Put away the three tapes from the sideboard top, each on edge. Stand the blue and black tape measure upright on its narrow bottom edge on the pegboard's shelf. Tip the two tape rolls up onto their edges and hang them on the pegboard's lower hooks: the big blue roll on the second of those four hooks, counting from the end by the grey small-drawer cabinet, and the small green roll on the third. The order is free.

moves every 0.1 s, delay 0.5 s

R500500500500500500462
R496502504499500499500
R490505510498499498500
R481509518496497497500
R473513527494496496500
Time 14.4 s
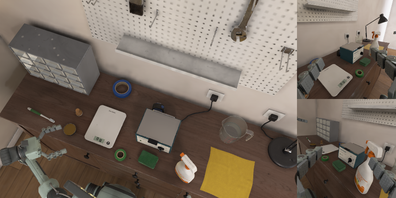C565 R526795272467507594594506533116e571872222 L406790339594507534535480408116e332866341

R468516533493496495500
R466516535493495494500
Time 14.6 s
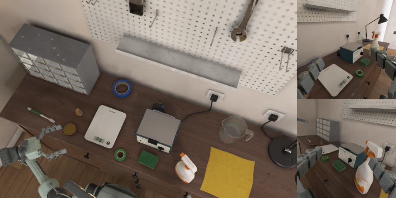C565 R526795272467507594594506533116e571872222 L406790339594507534535480408116e332866341

R467516536493495494500
R467517536493494494500
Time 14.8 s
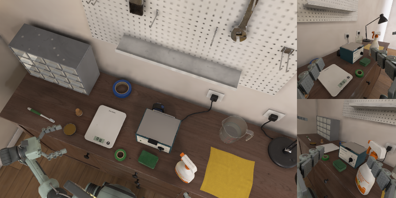C565 R523796275466510593594505534104e571871222 L406790339594507534535480408116e332866341

R467519535493493494500
R467519535493493495500
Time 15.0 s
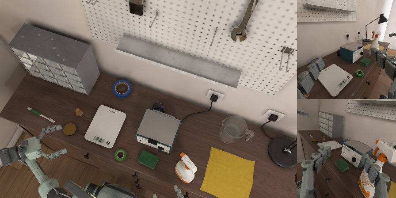C565 R516800282464516592593503536078e572869220 L406790339594507534535480408116e332866341

R467521534493492495500
R468524533494491495500
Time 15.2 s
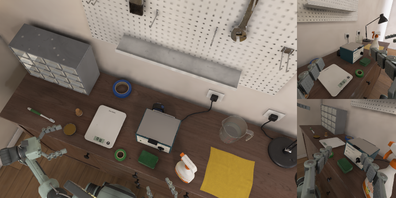C565 R507804292461525588591501541078e573860215 L406790339594507534535480408116e332866341

R469526532494490495500e486433505
R470529530494488495500
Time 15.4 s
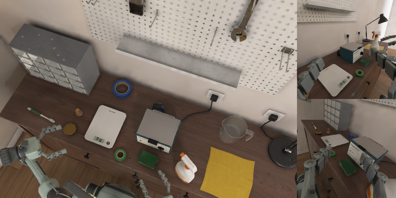C565 R500808300457532585589499545078e572849210 L406790339594507534535480408116e332866341

R471531528495487495500
R473532525495486495500
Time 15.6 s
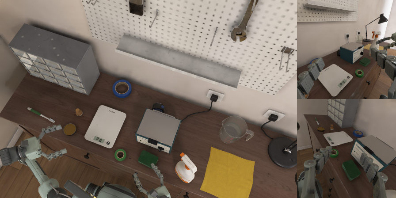C565 R494812306455537581587499549078e572842208 L406790339594507534535480408116e332866341

R477530520495487496500
R483526516495489497500
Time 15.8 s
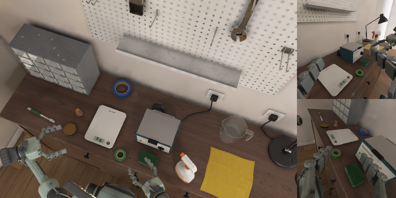C565 R487817314451543576583498555078e568825205 L406790339594507534535480408116e332866341

R488518510496491498500
R492511506498494499500
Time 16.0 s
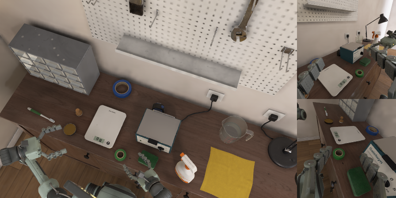C565 R481824320446549568578498563078e565811210 L406790339594507534535480409116e332866341

R496506503499497499500
hold
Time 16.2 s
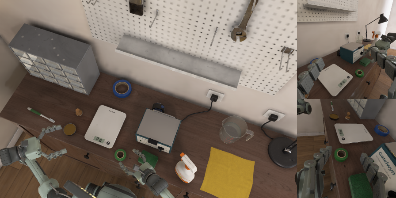C565 R475831325441555560570498571078e563801219 L406790339594507534535480409116e332866341

R500501500
R500501500
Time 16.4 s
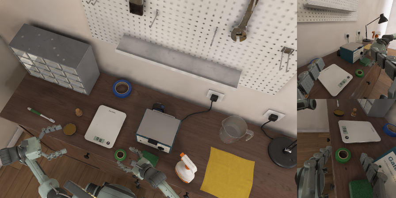C565 R472837329438558553565499576078e563798228 L406790339594507534535480408116e332866341

hold
R498504502
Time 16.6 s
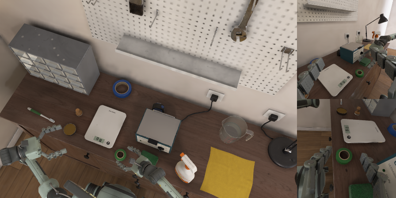C565 R470839330437559550562500579078e563797233 L406790339594507534535480408116e332866341

R496512503
R493519505
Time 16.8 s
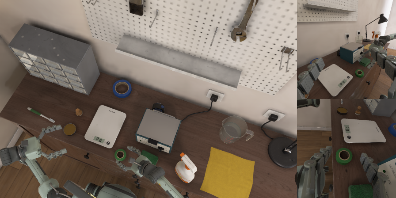C565 R470839330437560549561500579078e563797234 L406790339594507534535480408116e332866341

R491524507500499501500
R491524507
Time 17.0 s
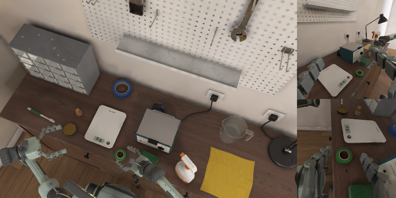C565 R470839330437559549561500579078e563797234 L406790339594507534535480408116e332866341

R493521506500500500468
R494516504
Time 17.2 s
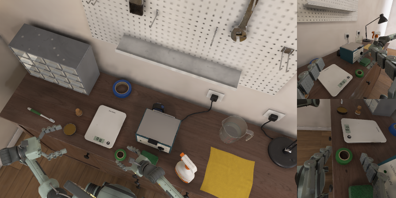C565 R469842330437560549561500579078e562796235 L406790339594507534535480408116e332866341

R495512503
R496508502
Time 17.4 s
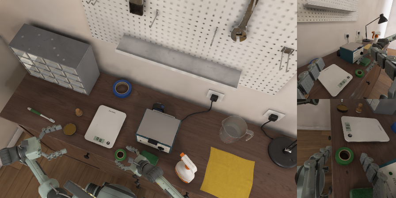C565 R468845332436559549561500579078e562795237 L406790339594507534535480408116e332866341

hold
R500502500
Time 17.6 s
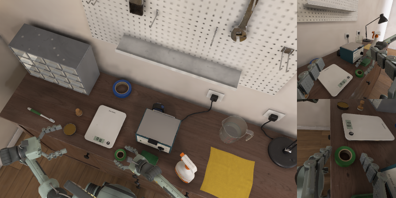C565 R465852333436559549561500580078e560793243 L406790339594507534535480408116e332866341

hold
hold
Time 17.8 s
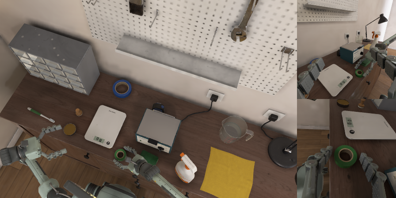C565 R464854334436559549561500579071e560793244 L406790339594507534535480408116e332866341

hold
hold
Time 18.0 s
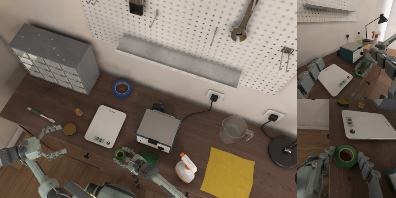C565 R464855335436559549561500579061e559792246 L406790339594507534535480408116e332866341

R500498500e501497501 L500495500e500495500
R500490500e501490501 L500488500e500488500
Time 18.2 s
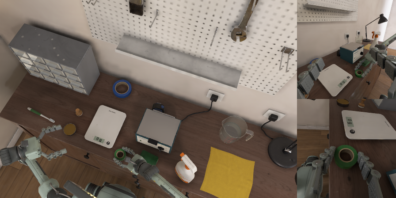C565 R464855335436559549561500579060e559792246 L406790339594507534535480408116e332866341

R500481500e500482500 L500482500e499482500
R500475500e500480498 L500477500e497476499
R500476500e501481498 L500476500e497476499
R501478500e501481499 L500478500e498478499
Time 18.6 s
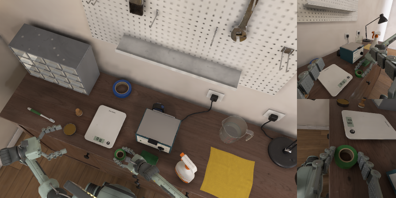C565 R464855335436559549561500579060e559792246 L406790339594507534535480408116e332866341

R500480500e500480500 L500480500e500480500
R500481500e500480500 L500481500e501482501
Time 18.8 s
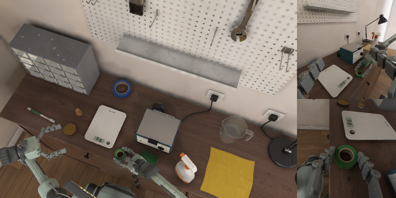C565 R464853335436559549561500579060e559790246 L406787339594507534535480408116e332864341

R500481500e500481500 L500481500e501481500
R500480500e500481500 L500481500e500481500
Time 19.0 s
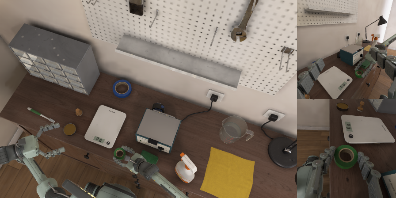C565 R464846335436559549561500579060e559783246 L406781339594507534535480408116e331856340

R500482500e500481500 L500482500e501482500
R500482500e500481500 L500482500e501482500
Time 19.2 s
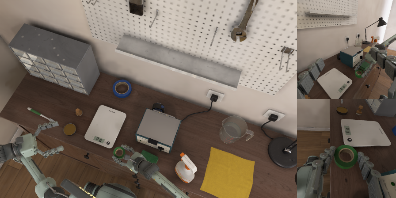C565 R464842335436559549561500579060e559781246 L406777339594507534535480408116e331853340

R500484500e500481501 L500484500e503485501
R500490500e500484503 L500490500e505491502
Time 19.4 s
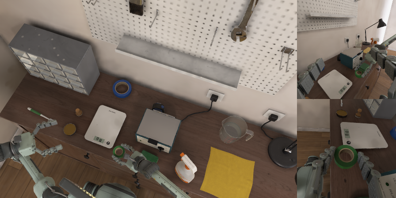C565 R464838335436559549561500579060e559777246 L406773339594507534535480408116e331849340

hold
hold
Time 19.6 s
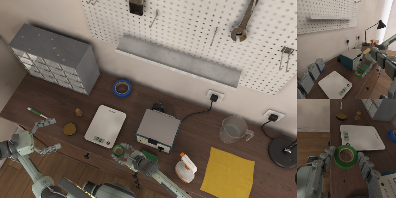C565 R464834335436559549561500579060e559772246 L406768339594507534535480408116e331844340

hold
hold
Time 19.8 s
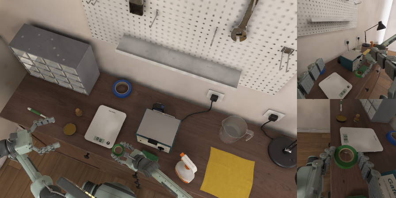C565 R464828335436559549561500579060e559766246 L406763339594507534535480408116e332839340

hold
R503494503503501500500
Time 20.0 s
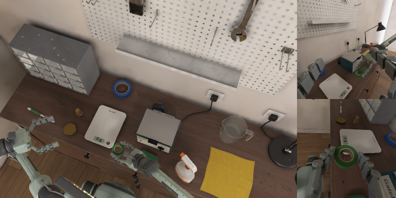C565 R464827334436559549561500579060e559764246 L406762339594507534535480408116e332838341

R508487506507502501500
R513478510512503501500
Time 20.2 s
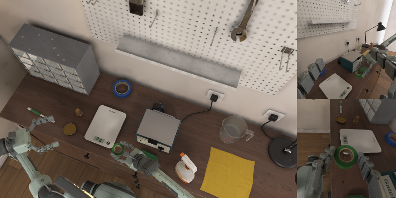C565 R464827335436559549561500579060e559764247 L406762339594507534535480408116e333838341

R516470515516504501500
R518466518517504501500
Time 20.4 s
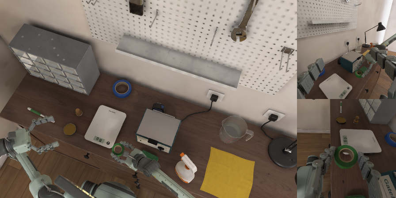C565 R464827335436559549561500579060e559764246 L406762339594507534535480408116e332838341

R518465520518504501500
R519464520518503501500
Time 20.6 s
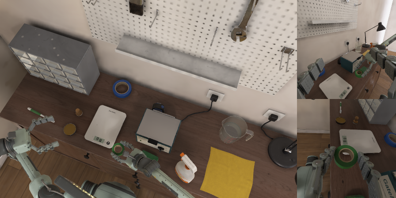C565 R464826335436558551561498579060e559764246 L406762339594507534535480408116e332838341

R519462520518503502500
R521460521518504502500 L500500500
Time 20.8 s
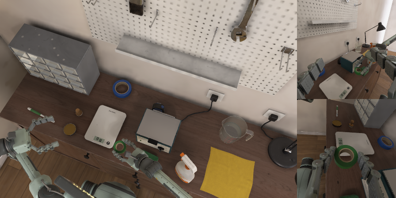C565 R467822337437553557563492577060e560765241 L406762339594507534535480408116e332838341

R522459520518504502500
R524458519518504501500
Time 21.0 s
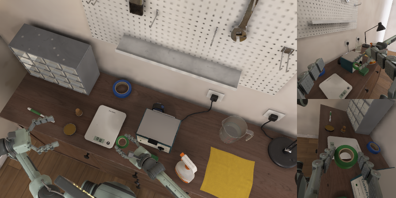C565 R471814341439544565565482574060e561765237 L406762339594507534535480408116e332838341

R527457518518504502500
R528456516517504502500
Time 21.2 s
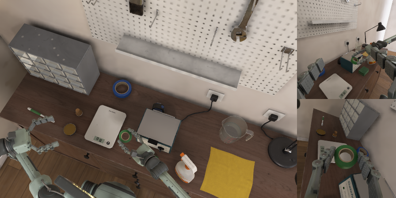C565 R475806345440535572567473569060e562767234 L406762339594507534535480408116e332838341

R530457514516505502500
R532457512516505501500
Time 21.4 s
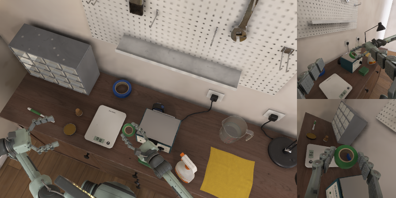C565 R480797350442523578569465563060e563768233 L406762339594507534535480408116e332838341

R533457511515505501500
R534458509514505502500
